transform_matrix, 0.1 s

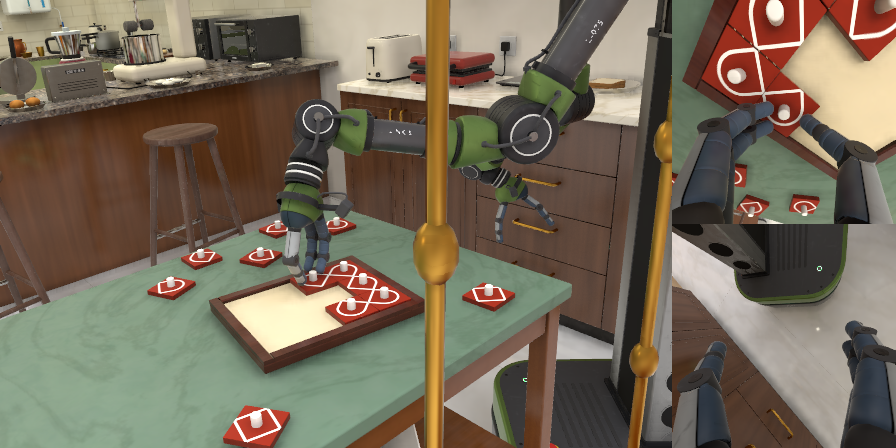R 128 -356 610, -29 33 -90, 96 9 -28, 126, tips 0 -75 146, 12 74 147, -12 74 147. L 634 375 854, -1 -2 -100, 34 94 -2, 28, tips 0 26 145, 12 -20 147, -12 -19 146. Base. Camera 480 1286 1293, 10 -93 -36, -99 -8 -7
right matrix: 0.011 0.957 -0.291 0.128 0.940 0.089 0.329 -0.356 0.341 -0.277 -0.898 0.610; gripper: 0.126; thumb: 0.000 -0.075 0.146; index: 0.012 0.074 0.147; middle: -0.012 0.074 0.147
left matrix: -0.939 0.344 -0.007 0.634 0.344 0.939 -0.022 0.375 -0.001 -0.023 -1.000 0.854; gripper: 0.028; thumb: 0.000 0.026 0.145; index: 0.012 -0.020 0.147; middle: -0.012 -0.019 0.146
base: 0.000 0.000 0.000

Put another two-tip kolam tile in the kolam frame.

left matrix: -0.934 0.356 -0.008 0.633 0.356 0.934 -0.022 0.349 -0.001 -0.023 -1.000 0.874; gripper: 0.018; thumb: 0.000 0.019 0.144; index: 0.012 -0.016 0.146; middle: -0.012 -0.016 0.146
